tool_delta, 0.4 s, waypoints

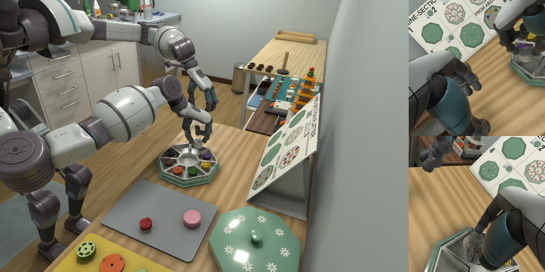R 1 563 831, 1 100 0, 99 -1 12, 16, tips 21 33 153, 23 85 154, 9 54 83. L 7 512 1014, 0 100 0, -84 -1 55, 59, tips 21 -18 153, 33 -98 154, 9 -98 154. Base. Camera 647, 3 55 84, 100 -5 0

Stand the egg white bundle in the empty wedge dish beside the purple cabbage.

R504501505499500500485t500503500i500497499m500500501 L501500499500500500501t500500500i500500500m500500500 B500500500
